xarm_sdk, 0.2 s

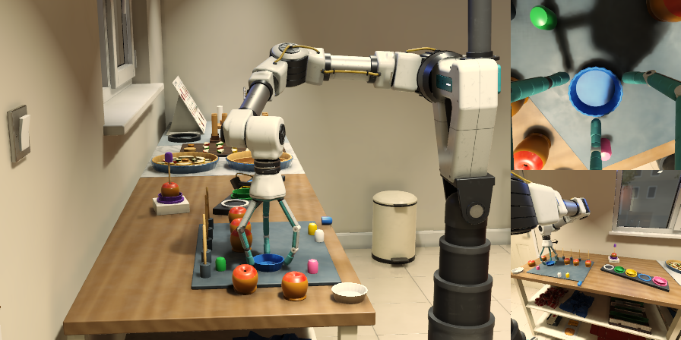R 497 100 835, 0 0 -100, -86 -52 0, 79, tips 0 -46 200, 40 23 200, -39 23 199. Base. Camera 571 1597 1379, -3 -98 -22, -100 3 -1
arm.set_servo_cartesian([496.8, 99.6, 834.8, 179.8, 0.0, -58.8])
arm.set_gripper_position(385)
arm.move_thumb(0.0, -46.5, 199.5)
arm.move_index(39.8, 23.2, 199.7)
arm.move_middle(-39.3, 22.9, 199.2)
base.move(0.0, 0.0, 0.0)

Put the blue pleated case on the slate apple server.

arm.set_servo_cartesian([496.7, 99.7, 828.0, 179.9, 0.0, -58.8])
arm.set_gripper_position(387)
arm.move_thumb(0.0, -46.9, 199.4)
arm.move_index(39.6, 22.8, 200.3)
arm.move_middle(-39.4, 23.5, 199.1)
base.move(0.1, 0.0, 0.0)
